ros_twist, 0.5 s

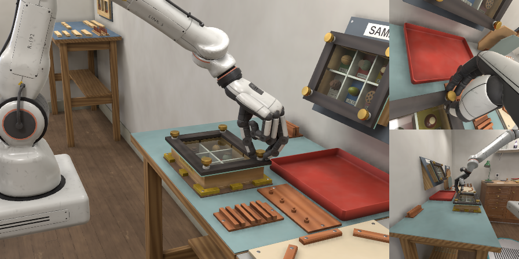R 621 -143 93, 0 -1 -100, 75 -66 0, 21, tips 21 46 177, 34 89 178, 9 89 178, -14 57 94, -30 56 84. Base. Camera 14 -1145 555, 37 87 -33, 92 -39 1

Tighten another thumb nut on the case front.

twist: {linear: {x: 0.003, y: 0.002, z: 0.000}, angular: {x: 0.01, y: 0.00, z: -1.01}}
gripper: {position: 0.002}
thumb: {thumb_x: 0.004, thumb_y: 0.037, thumb_z: -0.014}
index: {index_x: -0.004, index_y: -0.016, index_z: -0.007}
middle: {middle_x: -0.002, middle_y: -0.015, middle_z: -0.007}
ring: {ring_x: 0.000, ring_y: 0.000, ring_z: -0.010}
little: {little_x: 0.002, little_y: 0.001, little_z: -0.010}
cmd_vel: {linear: {x: 0.000, y: 0.000}, angular: {z: 0.000}}
